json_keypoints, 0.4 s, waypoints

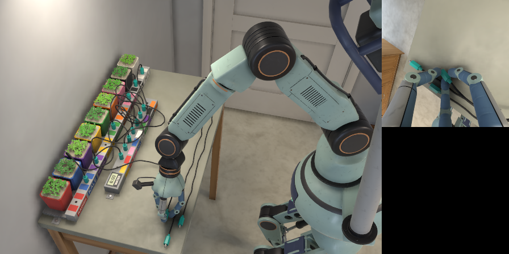R 425 252 868, 1 34 -94, -5 -94 -34, 15, tips 0 -18 147, 13 7 147, -12 7 147. Base. Camera 214 810 1909, 16 -65 -74, -97 -23 0
{"arm": {"points": [423.2, 210.6, 980.8, 425.7, 268.4, 874.2, 424.2, 235.4, 862.1], "thumb": [0.0, -18.2, 147.4], "index": [12.7, 7.2, 147.2], "middle": [-12.1, 7.0, 147.4]}, "base": [0.0, 0.0, 0.000]}

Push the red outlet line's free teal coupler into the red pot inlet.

{"arm": {"points": [422.8, 201.3, 993.7, 424.8, 253.6, 885.3, 423.9, 234.9, 878.1], "thumb": [0.0, -5.9, 142.6], "index": [0.8, 1.0, 141.1], "middle": [-0.2, 0.0, 140.7]}}
